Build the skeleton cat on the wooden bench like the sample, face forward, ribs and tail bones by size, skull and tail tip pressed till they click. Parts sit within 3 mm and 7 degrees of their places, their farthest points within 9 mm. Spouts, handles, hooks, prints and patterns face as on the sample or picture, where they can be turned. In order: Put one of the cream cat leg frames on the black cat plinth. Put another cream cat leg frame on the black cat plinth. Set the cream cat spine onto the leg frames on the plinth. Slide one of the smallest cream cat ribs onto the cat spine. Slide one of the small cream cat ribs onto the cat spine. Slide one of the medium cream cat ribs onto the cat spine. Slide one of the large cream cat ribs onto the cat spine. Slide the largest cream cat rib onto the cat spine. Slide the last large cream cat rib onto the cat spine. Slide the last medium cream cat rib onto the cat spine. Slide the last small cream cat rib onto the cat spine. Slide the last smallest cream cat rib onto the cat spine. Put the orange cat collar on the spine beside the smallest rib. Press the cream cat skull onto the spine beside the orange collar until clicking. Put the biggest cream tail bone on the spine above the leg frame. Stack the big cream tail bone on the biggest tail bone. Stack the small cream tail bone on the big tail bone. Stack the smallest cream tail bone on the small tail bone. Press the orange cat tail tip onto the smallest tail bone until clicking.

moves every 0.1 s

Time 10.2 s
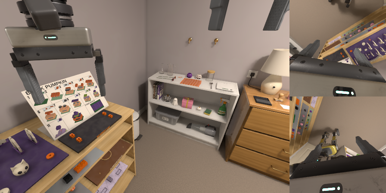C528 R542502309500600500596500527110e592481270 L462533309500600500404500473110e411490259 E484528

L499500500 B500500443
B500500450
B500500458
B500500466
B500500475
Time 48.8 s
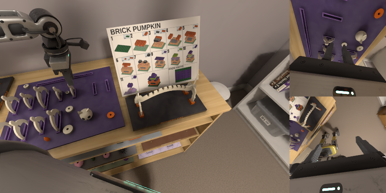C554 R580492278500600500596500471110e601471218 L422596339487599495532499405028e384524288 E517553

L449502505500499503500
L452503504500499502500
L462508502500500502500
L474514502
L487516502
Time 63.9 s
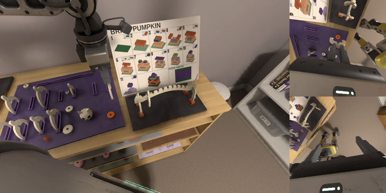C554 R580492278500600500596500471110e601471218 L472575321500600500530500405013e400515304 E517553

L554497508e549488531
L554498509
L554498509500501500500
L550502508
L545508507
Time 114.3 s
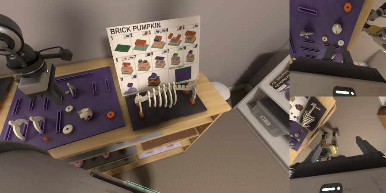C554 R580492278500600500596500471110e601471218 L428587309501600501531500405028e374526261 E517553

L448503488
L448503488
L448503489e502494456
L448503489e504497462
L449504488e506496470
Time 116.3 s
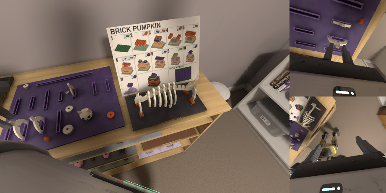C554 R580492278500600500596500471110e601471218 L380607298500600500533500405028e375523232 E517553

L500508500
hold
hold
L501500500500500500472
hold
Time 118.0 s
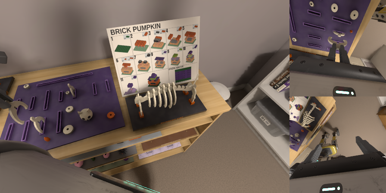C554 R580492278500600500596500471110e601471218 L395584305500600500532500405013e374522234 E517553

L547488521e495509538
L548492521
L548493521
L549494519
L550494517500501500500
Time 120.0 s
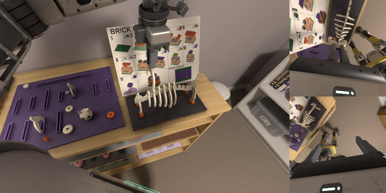C554 R580492278500600500596500471110e601471218 L508567331500600500530500404013e435528322 E517553

L552496506
L550501506500501499500
L544512506
L535523505
L520533503
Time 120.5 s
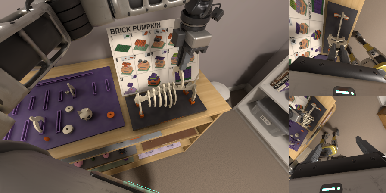C554 R580492278500600500596500471110e601471218 L531574333500600500529500404013e460528322 E517553

L507537501
L501530501
L500520500
L500511500
L499505500
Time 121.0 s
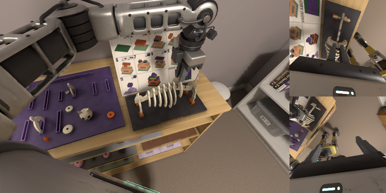C554 R580492278500600500596500471110e601471218 L532586334500600500529500404013e461535321 E517553

hold
L500501500
hold
hold
hold
L500504500
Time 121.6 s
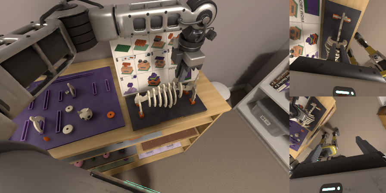C554 R580492278500600500596500471110e601471218 L532586334500600500529500404013e461535321 E517553

L500508500
L500510500
L500510500
L499512499
L499514499
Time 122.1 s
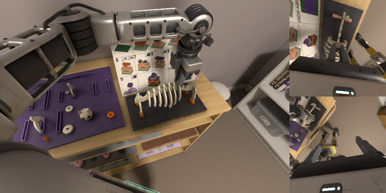C554 R580492278500600500596500471110e601471218 L532592334501600500529500404013e461537321 E517553

L500513500500500500500
L500510500
hold
L500502500
hold
hold
L500500500
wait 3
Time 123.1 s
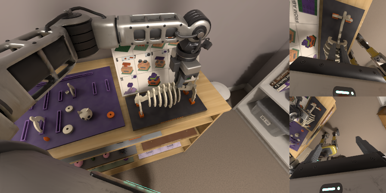C554 R580492278500600500596500471110e601471218 L532594334501600500529500404013e461539321 E517553

L500500500500500500510
L500500500500500500509
hold
hold
L500497500
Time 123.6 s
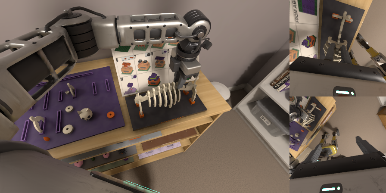C554 R580492278500600500596500471110e601471218 L532594334500600500529500404022e461539321 E517553

L500491500
L497483499
L488476497
L476476495500500500506
L462486492
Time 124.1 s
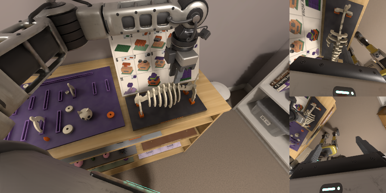C554 R580492278500600500596500471110e601471218 L524584332501600501529500404028e455535322 E517553

L453495490
L449501488
L447504488499499501500
L447504488
L448504488
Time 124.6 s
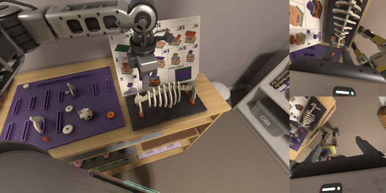C554 R580492278500600500596500471110e601471218 L496584325500600500530500404028e427535320 E517553

L447504488500500500500
L447504489500499500500
L448504489
L448504489
L448504489
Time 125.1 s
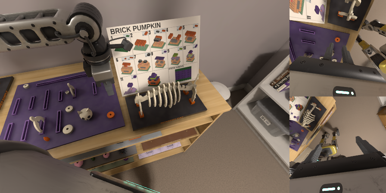C554 R580492278500600500596500471110e601471218 L467586319501600501530500405028e399535304 E517553

L448504488
L447503488
L447503489500499501500
L447503489
L448503488
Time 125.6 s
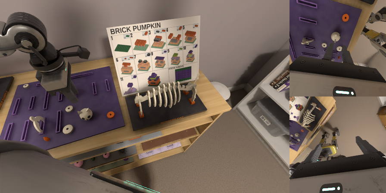C554 R580492278500600500596500471110e601471218 L438588313500600501531501405028e378529276 E517553

L448504488
L448504488499499500500e489488446
L447503489e494490448
L447504489e498490452
L448505489e501491459
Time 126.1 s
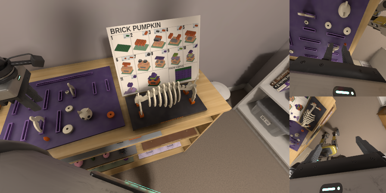C554 R580492278500600500596500471110e601471218 L409591306501600500532500405028e373522247 E517553

L454510490
L465519492
L477524495
L490522498
L498516500
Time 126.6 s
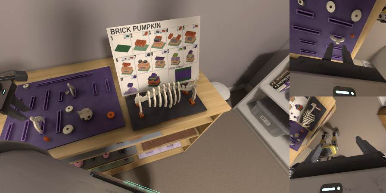C554 R580492278500600500596500471110e601471218 L395601303501600500532499405028e374520239 E517553

L500509500
L500504500
L500502500
hold
hold
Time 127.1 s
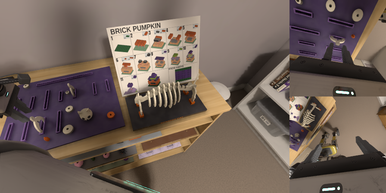C554 R580492278500600500596500471110e601471218 L395603303500600500532500405028e374520240 E517553

L501506501
L501512501
L500515500
L500514500e499504504
L500508500
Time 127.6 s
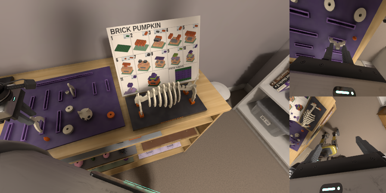C554 R580492278500600500596500471110e601471218 L395609303500600500532500405028e373521243 E517553

hold
L500500500
L500500500500499500472
hold
hold
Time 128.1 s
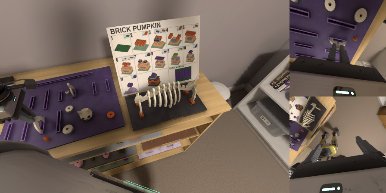C554 R580492278500600500596500471110e601471218 L395609303500600500533500406013e373521243 E517553

hold
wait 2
L500492500
L501483500
L504471501
L508462502
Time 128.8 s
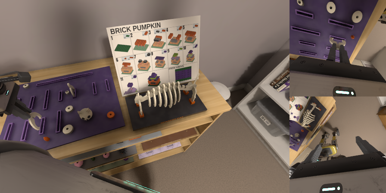C554 R580492278500600500596500471110e601471218 L396599304500600500533500406013e374520240 E517553

L519459504500501500500e500503497
L530462506
L540471509
L546480510
L550487511
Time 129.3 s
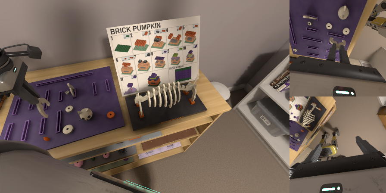C554 R580492278500600500596500471110e601471218 L416583308500600500532500405013e373522248 E517553

L551492512
L551494511
L551494511500501500500
L551494511
L551494512
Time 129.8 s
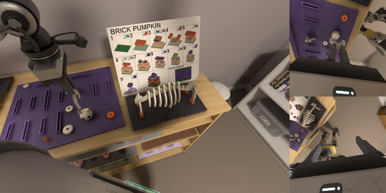C554 R580492278500600500596500471110e601471218 L444579314499600500531500405013e379529278 E517553

L551494512500500499500e530507554
L551494511e535505550
L551493511
L551494511500501500500
L551493512
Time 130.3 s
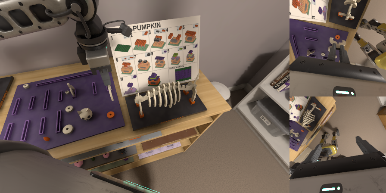C554 R580491278500600500596500471110e601471218 L472576321499600500530500405013e400532306 E517553

L550493511
L550494511
L551494511
L551494511500501499500
L551494511
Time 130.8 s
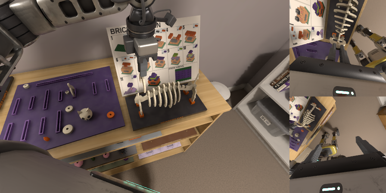C554 R580491278500600500596500471110e601471218 L500572327499600499530499405013e428532320 E517553

L551493512
L551493512
L550496511
L549499511501501499500
L545509511
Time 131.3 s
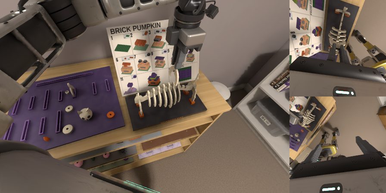C554 R580491278500600500596500471110e601471218 L528570333500600499529500404013e456529322 E517553

L537520509
L522530506
L510535503
L503529502
L500520501
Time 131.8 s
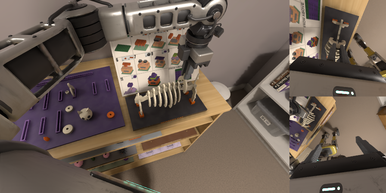C554 R580491278500600500596500471110e601471218 L537585335500600500529500404013e467535320 E517553

L499511500
L500505500
L500502500
hold
hold
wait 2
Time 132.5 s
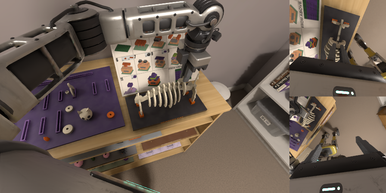C554 R580491278500600500596500471110e601471218 L537588335500600500529500404013e466536320 E517553

L499504500
L499509500
L500511500
L500510500
L500512500
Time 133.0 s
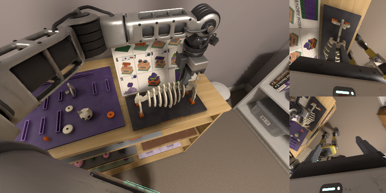C554 R580491278500600500596500471110e601471218 L537592335501600500529500404013e466538320 E517553

L500514500
L500513500
L500511500
hold
L499502500
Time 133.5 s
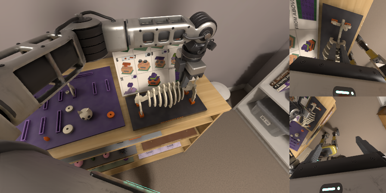C554 R580491278500600500596500471110e601471219 L537596335501600500529500404013e466540320 E517553

L499502500500500500500
hold
hold
L500500500
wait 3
L500500500500500500510
L500500500500500500509
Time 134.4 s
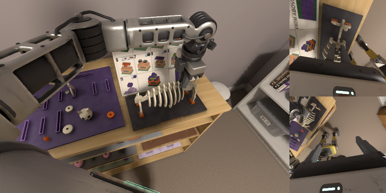C554 R580491278500600500596500471110e601471218 L537596335501600500529500404023e466540319 E517553

hold
hold
L500497500
L500491500
L496484500
L489477501
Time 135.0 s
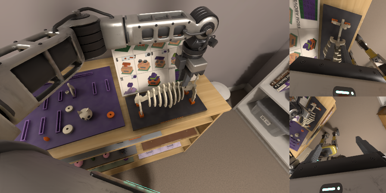C554 R580491278500600500596500471110e601471218 L536592335501600500529500404022e465538320 E517553

L478477502500500500506
L464487503
L454497504
L449503505
L448505505
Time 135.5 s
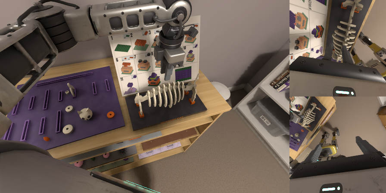C554 R580491278500600500596500471110e601471218 L516586337501600501529500404028e445536322 E517553

L449506505500499501500
L449505505
L448505505
L448505504
L449506504499499500500
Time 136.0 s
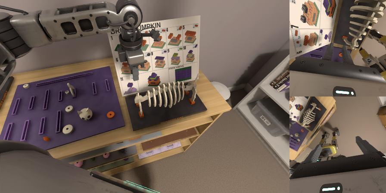C554 R580491278500600500596500471110e601471218 L487589339500600501530501405028e418537316 E517553

L449506505
L448506505
L448505505
L449505505
L449505505500499501500
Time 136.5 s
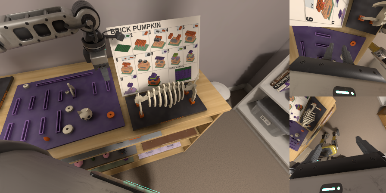C554 R580491278500600500596500471110e601471218 L458592342501600500531500405028e397536303 E517553

L448505506
L448505505
L448506505
L449505505500499500500
L449505504
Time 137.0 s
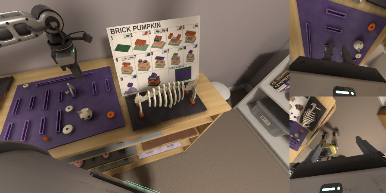C554 R580491278500600500596500471110e601471218 L430595345500600500532500405028e385534288 E517553

L454507504
L464512504
L477516503
L490516501
L497514500
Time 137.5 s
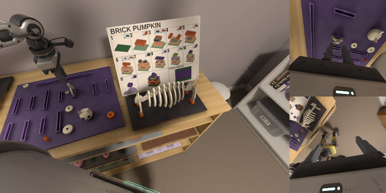C554 R580491278500600500596500471110e601471218 L413601346500600500532500405028e381533283 E517553

L500509500
L501504500
hold
L500500500
hold
hold
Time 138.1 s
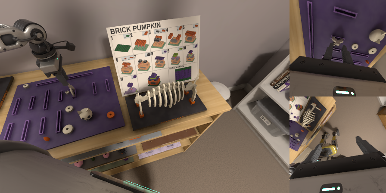C554 R580491278500600500596500471110e601471218 L413604346500600500532500405028e382534283 E517553

L500506500
L500513500
L500516500
L500514500
L501508500
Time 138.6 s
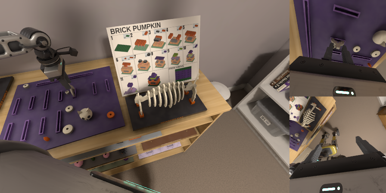C554 R580491278500600500596500471110e601471218 L413610346500600500532500405028e382535284 E517553

hold
hold
L500500500500500500472
hold
hold
hold
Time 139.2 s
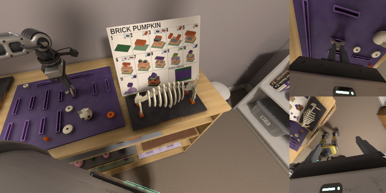C554 R580491278500600500596500471110e601471218 L413611346500600500532500405013e382535284 E517553

hold
hold
L500492500
L501482500
L509472499
L520468498
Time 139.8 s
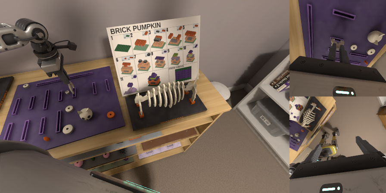C554 R580491278500600500596500471110e601471218 L416601346500600500532500405013e382534283 E517553

L534472498e505495511
L545478497e510498517
L550483496
L552487495500501500500
L552487496
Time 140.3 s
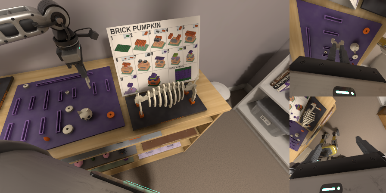C554 R580492278500600500596500471110e601471218 L441591344500600500531501405013e388534293 E517553

L552486496
L552486496
L552486496
L552486496499501500500e534498528
L551486496e536496526
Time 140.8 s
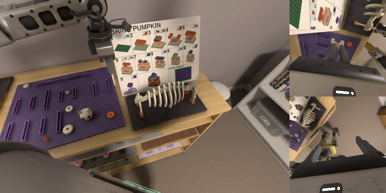C554 R580492278500600500596500471110e601471218 L470583342500600500531500405013e404535309 E517553

L551487496e539497524
L552487496e542496522
L552486496500501499500e543494519
L551486496
L551487496
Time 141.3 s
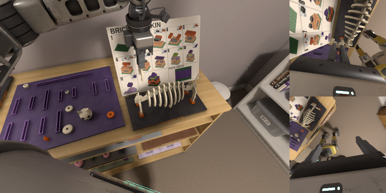C554 R580491278500600500596500471110e601471218 L499575340500600499530499405013e428532320 E517553

L552486496
L552486496
L551487496501501500500
L551492496
L551498496
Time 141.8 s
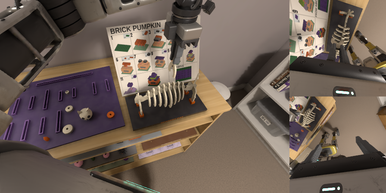C554 R580491278500600500596500471110e601471218 L527569337499600500529500404013e456527322 E517553

L545511497
L536525498
L522536499
L511540500
L503533500
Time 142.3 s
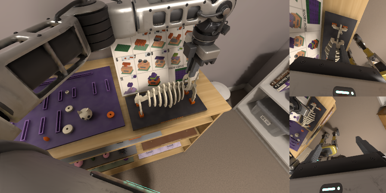C554 R580491278500600500596500471110e601471218 L542585336500600500529500404013e472532318 E517553

L500521500
L499511500
L500506500
hold
hold
L500500500
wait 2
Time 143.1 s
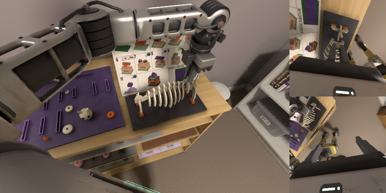C554 R580491278500600500596500471110e601471218 L542590336500600500529500404013e472536318 E517553

L499504500500501499500
L499508499
L499510500
L500511500
L500513500
